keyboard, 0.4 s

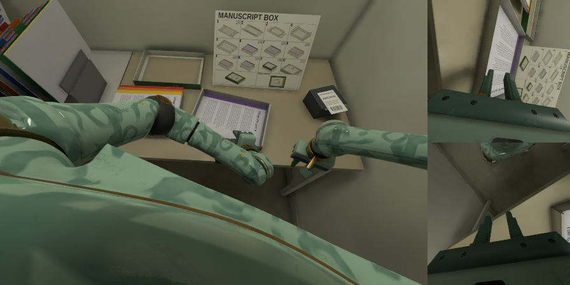R 304 608 216, 1 100 0, -90 1 44, 32. L 79 588 323, -16 58 80, 18 -78 60, 23. Base. Camera 1476, 0 89 45, 100 0 0

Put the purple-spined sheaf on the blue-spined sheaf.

L> a41 r29 w12
